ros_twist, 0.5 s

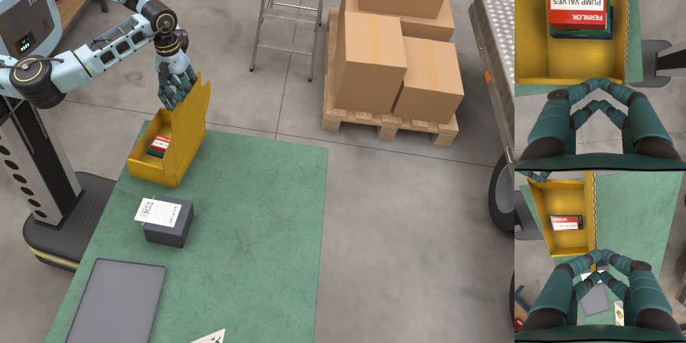R 580 -34 326, 17 0 -99, 99 0 17, 0, tips 19 -4 131, 19 8 131, -19 6 131, -19 -6 131. L 452 141 90, 1 -35 -94, -100 -1 0, 0, tips 19 4 130, 19 -8 131, -19 -8 130, -19 4 131. Base. Camera 995 -855 1135, -14 61 -78, 96 29 6

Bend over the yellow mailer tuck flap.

right_twist: {linear: {x: -0.085, y: 0.000, z: -0.014}, angular: {x: 0.00, y: -0.03, z: 0.00}}
right_gripper: {position: 0.000}
right_thumb: {thumb_x: 0.000, thumb_y: 0.042, thumb_z: -0.029}
right_index: {index_x: 0.000, index_y: -0.060, index_z: -0.048}
right_middle: {middle_x: 0.000, middle_y: -0.061, middle_z: -0.047}
right_ring: {ring_x: 0.000, ring_y: 0.059, ring_z: -0.046}
left_twist: {linear: {x: 0.001, y: -0.001, z: -0.002}, angular: {x: 0.00, y: 0.00, z: 0.00}}
left_gripper: {position: 0.001}
left_thumb: {thumb_x: 0.000, thumb_y: -0.043, thumb_z: -0.035}
left_index: {index_x: 0.000, index_y: 0.060, index_z: -0.059}
left_middle: {middle_x: 0.000, middle_y: 0.060, middle_z: -0.059}
left_ring: {ring_x: 0.000, ring_y: -0.056, ring_z: -0.061}
cmd_vel: {linear: {x: 0.000, y: 0.000}, angular: {z: 0.000}}
